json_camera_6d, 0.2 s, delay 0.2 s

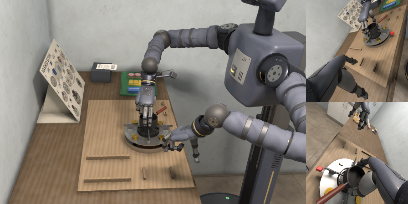R -17 68 1435, -3 88 48, -12 48 -87, 69, tips 15 5 125, 24 89 126, 6 90 125, -10 42 56, -22 42 51. L 98 175 1162, -5 87 48, 85 29 -44, 96, tips 15 9 124, 23 -102 126, 6 -104 125, -10 -40 66, -22 -39 59. Base. Camera 1732, 5 -87 -48
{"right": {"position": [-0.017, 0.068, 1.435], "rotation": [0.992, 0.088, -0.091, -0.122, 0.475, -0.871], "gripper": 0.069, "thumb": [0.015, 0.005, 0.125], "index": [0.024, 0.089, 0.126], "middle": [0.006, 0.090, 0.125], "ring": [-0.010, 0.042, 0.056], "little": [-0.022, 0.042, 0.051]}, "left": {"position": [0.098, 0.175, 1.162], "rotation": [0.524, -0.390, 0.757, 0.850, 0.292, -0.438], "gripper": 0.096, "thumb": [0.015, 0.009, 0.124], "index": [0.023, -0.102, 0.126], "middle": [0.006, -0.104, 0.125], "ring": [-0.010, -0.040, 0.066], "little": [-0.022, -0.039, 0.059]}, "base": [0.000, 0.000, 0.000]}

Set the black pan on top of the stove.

{"right": {"position": [-0.017, 0.076, 1.440], "rotation": [0.992, 0.086, -0.092, -0.122, 0.477, -0.870], "gripper": 0.055, "thumb": [0.016, 0.034, 0.121], "index": [0.023, 0.075, 0.125], "middle": [0.006, 0.074, 0.123], "ring": [-0.010, 0.042, 0.057], "little": [-0.022, 0.042, 0.051]}, "left": {"position": [0.098, 0.175, 1.162], "rotation": [0.524, -0.390, 0.757, 0.850, 0.292, -0.438], "gripper": 0.096, "thumb": [0.015, 0.010, 0.124], "index": [0.023, -0.104, 0.125], "middle": [0.006, -0.104, 0.125], "ring": [-0.010, -0.040, 0.066], "little": [-0.021, -0.040, 0.059]}, "base": [0.000, 0.000, 0.000]}
